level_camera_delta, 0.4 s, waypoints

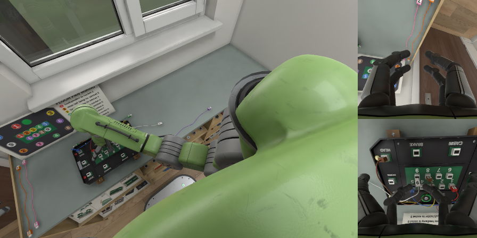R -302 661 233, 0 100 0, -81 0 -59, 126, tips 18 -98 131, 18 103 128, -18 19 147, -18 -19 147. L -631 587 -46, -39 87 31, -61 1 -79, 30, tips 18 23 147, 18 -23 146, -18 -23 147, -18 23 147. Base. Camera 734, 0 87 49, 100 0 0

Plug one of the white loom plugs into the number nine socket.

R500503500499500499500t500500500m500499500r500501500 L500500500t500500500i500500500m500500500r500500500 B500500500
